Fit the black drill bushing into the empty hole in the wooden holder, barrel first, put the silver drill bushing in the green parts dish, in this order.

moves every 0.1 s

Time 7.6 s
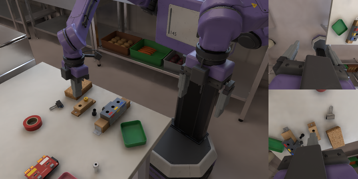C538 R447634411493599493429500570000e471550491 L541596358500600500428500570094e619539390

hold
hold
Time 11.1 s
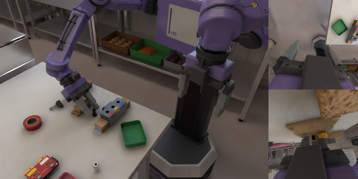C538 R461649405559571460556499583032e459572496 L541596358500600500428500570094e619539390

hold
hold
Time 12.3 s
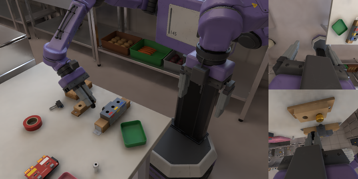C538 R461637406558571460554503584011e459566498 L541596358500600500428500570094e619539390

R484477521480482515500
R478487528473475520500e485497541
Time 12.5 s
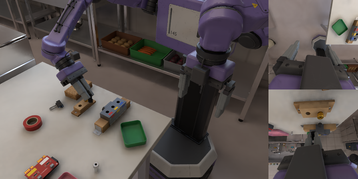C538 R458633409556571457545517588011e458563502 L541596358500600500428500570094e619539390

R474495533470471524500e483504546
R472498535468469527500
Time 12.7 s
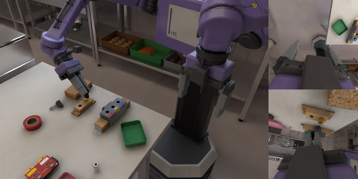C538 R454632414554571454527537589011e455563510 L541596358500600500428500570094e619539390

R472500535468468528500
R472500535469468529500
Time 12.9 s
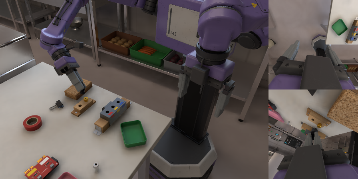C538 R449632419551570450505555583011e453564517 L541596358500600500428500570094e619539390

R472500535470468530500
R472500536470469532500
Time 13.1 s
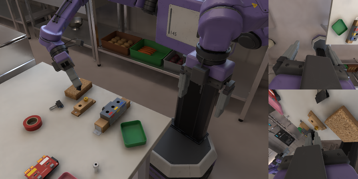C538 R445632425548570447482567572011e451566525 L541596358500600500428500570094e619539390

R472500536471469533500
R472500536472469533500
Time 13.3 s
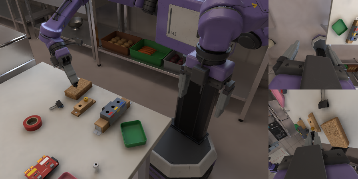C538 R440632431545569444458572555011e450568532 L541596358500600500428500570094e619539390

R472499535473469534500
R472500535473469535500
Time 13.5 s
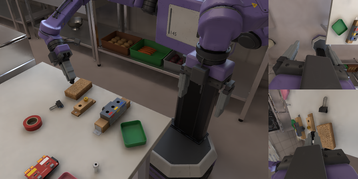C538 R436632436542569441437569536011e450571539 L541596358500600500428500570094e619539390

R472499535474469536500
R472499535475469537500
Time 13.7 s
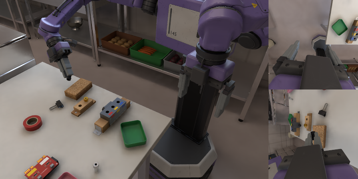C538 R431632441539568437420559514011e450574545 L541596358500600500428500570094e619539390

R472500536476470537500
R472500535477471538500
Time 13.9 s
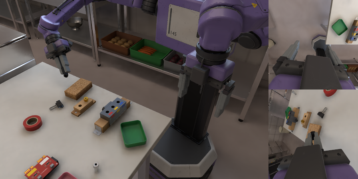C538 R427632447536567435410542493011e451576551 L541596358500600500428500570094e619539390

R473501533478472538500
R476504530480474535500
